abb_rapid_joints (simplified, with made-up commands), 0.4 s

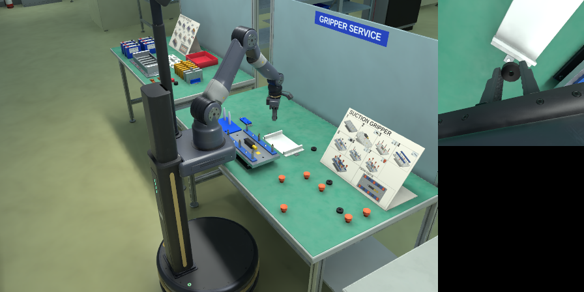R joints -13 47 88 0 44 -126, 511 101 122, 1 0 -100, -65 -76 0, 28. Torso joints 582. Base. Camera -575 -1429 1140, 37 76 -54, 88 -46 -5
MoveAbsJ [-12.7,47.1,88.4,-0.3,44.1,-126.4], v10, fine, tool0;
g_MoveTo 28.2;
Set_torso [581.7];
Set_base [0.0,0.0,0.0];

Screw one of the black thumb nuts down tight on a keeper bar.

MoveAbsJ [-13.5,46.3,89.5,0.6,44.2,-131.4], v40, fine, tool0;
g_MoveTo 0.0;
Set_base [0.0,-0.1,0.0];
